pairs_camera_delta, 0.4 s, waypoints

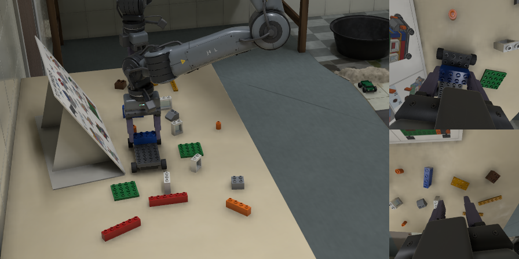R -179 -197 1953, 3 87 50, -46 -43 78, 45. L -139 15 1730, 3 87 50, 99 -11 13, 62. Base. Camera 925, -3 -87 -50

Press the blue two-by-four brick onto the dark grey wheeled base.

R: position x=+0 y=+0 z=+0 | L: position x=+5 y=+13 z=+9 rotation rx=+0.4 ry=+0.1 rz=-0.2 grip=-12 | base forward=+0 left=+0 turn_left=+0.0
